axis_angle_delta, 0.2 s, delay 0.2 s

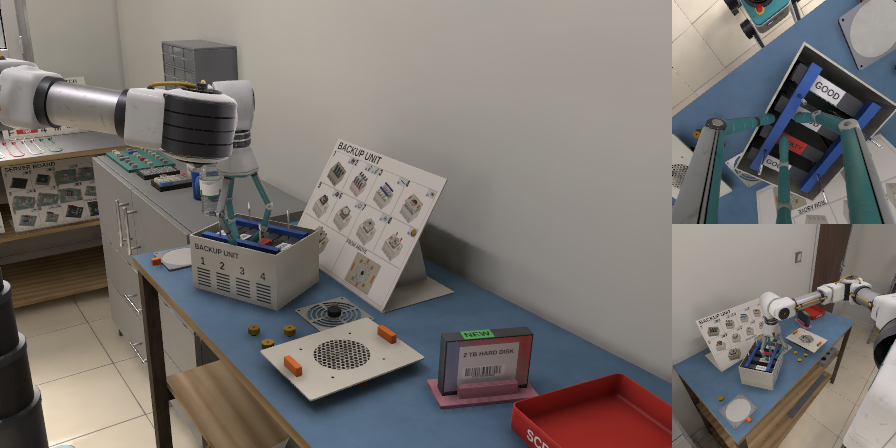R 497 -162 947, 0 0 -100, 88 47 0, 35, tips 0 -23 199, 21 12 200, -21 12 199. Base. Camera -35 -1371 1463, 50 79 -35, 85 -53 1

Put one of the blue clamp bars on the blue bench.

position: 0.0 -0.1 -0.3; rotation: 0.27 0.96 0.00 0.2; gripper: 2.4; thumb: 0.0 0.4 0.0; index: -0.7 -0.4 0.0; middle: 0.6 -0.4 0.0
